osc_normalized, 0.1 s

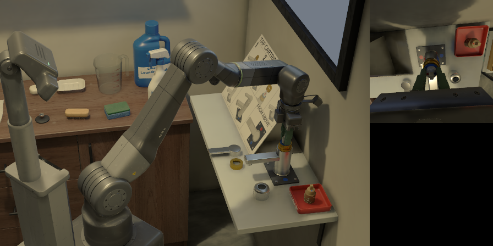R 645 -255 1011, 0 0 -100, -67 -75 0, 23. Base. Camera -775 -910 2183, 65 49 -59, 61 -79 1

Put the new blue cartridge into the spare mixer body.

[0.000, 0.000, 0.000, 0.000, 0.000, 0.000, 0.14, 0.000, 0.000, 0.000]
